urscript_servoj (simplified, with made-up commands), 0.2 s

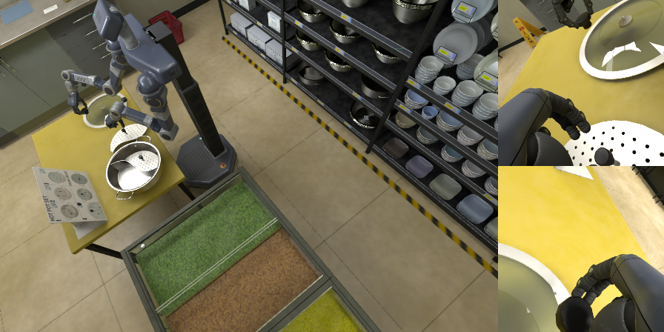R joints 34 46 21 55 23 -97 -86, 510 -469 871, 0 0 -100, 77 64 0, 37, tips 14 19 124, 23 71 125, 5 72 125, -10 43 56, -22 41 51. L joints -36 14 -14 102 3 -74 2, 360 -134 891, 4 -5 -100, -64 76 -7, 36, tips 15 -21 124, 24 -72 126, 6 -72 125, -10 -40 66, -22 -39 60. Torso joints 619. Base. Camera 159 1300 2163, -18 -45 -88, -80 59 -13
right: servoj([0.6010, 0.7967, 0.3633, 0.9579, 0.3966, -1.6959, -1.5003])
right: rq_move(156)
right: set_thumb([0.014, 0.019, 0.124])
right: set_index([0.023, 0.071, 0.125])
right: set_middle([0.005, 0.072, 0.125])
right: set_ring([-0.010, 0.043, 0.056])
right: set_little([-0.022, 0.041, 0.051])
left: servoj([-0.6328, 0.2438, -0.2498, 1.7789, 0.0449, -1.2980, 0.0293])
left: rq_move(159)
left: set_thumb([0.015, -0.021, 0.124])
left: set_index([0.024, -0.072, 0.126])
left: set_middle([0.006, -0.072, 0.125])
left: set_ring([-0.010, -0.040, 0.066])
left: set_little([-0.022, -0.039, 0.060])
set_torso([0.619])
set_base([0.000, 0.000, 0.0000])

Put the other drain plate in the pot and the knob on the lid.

right: rq_move(195)
right: set_thumb([0.016, 0.046, 0.117])
right: set_index([0.022, 0.057, 0.122])
right: set_middle([0.005, 0.059, 0.121])
right: set_little([-0.021, 0.041, 0.051])
left: servoj([-0.6310, 0.2249, -0.2506, 1.7571, 0.0407, -1.2576, 0.0279])
left: set_ring([-0.010, -0.041, 0.066])
left: set_little([-0.021, -0.039, 0.060])
